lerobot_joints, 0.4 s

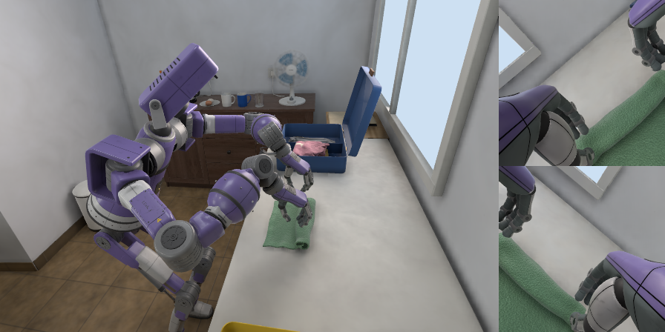R joints 104 40 -65 111 52 -86 53, 561 -98 97, -3 0 -100, 98 17 -3, 18, tips 16 33 123, 21 64 124, 4 68 125, -13 70 121. L joints 109 36 -72 110 52 -86 60, 558 69 96, -3 0 -100, -99 14 3, 20, tips 16 -31 123, 21 -65 124, 4 -67 125, -13 -69 122. Torso joints 340. Base. Camera 631 -801 690, -24 84 -49, 97 23 -7
{"right_j1.pos": 104.1, "right_j2.pos": 40.0, "right_j3.pos": -64.9, "right_j4.pos": 110.8, "right_j5.pos": 52.2, "right_j6.pos": -85.9, "right_j7.pos": 53.2, "right_grip.pos": 19, "right_thumb_x.pos": 15.7, "right_thumb_y.pos": 32.8, "right_thumb_z.pos": 122.6, "right_index_x.pos": 20.8, "right_index_y.pos": 64.5, "right_index_z.pos": 124.4, "right_middle_x.pos": 4.2, "right_middle_y.pos": 67.6, "right_middle_z.pos": 124.5, "right_ring_x.pos": -12.7, "right_ring_y.pos": 69.5, "right_ring_z.pos": 121.4, "left_j1.pos": 109.1, "left_j2.pos": 36.3, "left_j3.pos": -71.5, "left_j4.pos": 109.9, "left_j5.pos": 52.3, "left_j6.pos": -85.9, "left_j7.pos": 60.5, "left_grip.pos": 21, "left_thumb_x.pos": 15.6, "left_thumb_y.pos": -30.8, "left_thumb_z.pos": 122.8, "left_index_x.pos": 20.9, "left_index_y.pos": -65.1, "left_index_z.pos": 124.2, "left_middle_x.pos": 4.3, "left_middle_y.pos": -67.5, "left_middle_z.pos": 124.5, "left_ring_x.pos": -12.7, "left_ring_y.pos": -69.4, "left_ring_z.pos": 121.6, "t1.pos": 340.2, "forward.pos": 0.0, "left.pos": 0.0, "turn_left.pos": 0.0}

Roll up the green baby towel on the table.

{"right_j1.pos": 101.4, "right_j2.pos": 43.7, "right_j3.pos": -64.8, "right_j4.pos": 122.3, "right_j5.pos": 51.7, "right_j6.pos": -90.2, "right_j7.pos": 60.5, "right_grip.pos": 30, "right_thumb_x.pos": 15.3, "right_thumb_y.pos": 25.4, "right_thumb_z.pos": 124.5, "right_index_x.pos": 20.8, "right_index_y.pos": 68.3, "right_index_z.pos": 125.8, "right_middle_x.pos": 4.1, "right_middle_y.pos": 68.9, "right_middle_z.pos": 125.7, "right_ring_x.pos": -12.7, "right_ring_y.pos": 69.5, "right_ring_z.pos": 121.1, "left_j1.pos": 107.1, "left_j2.pos": 38.9, "left_j3.pos": -72.0, "left_j4.pos": 121.0, "left_j5.pos": 51.8, "left_j6.pos": -90.9, "left_j7.pos": 68.4, "left_grip.pos": 30, "left_thumb_x.pos": 14.6, "left_thumb_y.pos": -25.2, "left_thumb_z.pos": 124.8, "left_index_x.pos": 20.9, "left_index_y.pos": -69.0, "left_index_z.pos": 125.2, "left_middle_x.pos": 4.1, "left_middle_y.pos": -68.5, "left_middle_z.pos": 125.5, "left_ring_x.pos": -12.7, "left_ring_y.pos": -69.4, "left_ring_z.pos": 121.7, "t1.pos": 340.3, "forward.pos": -0.1, "left.pos": 0.0, "turn_left.pos": 0.0}
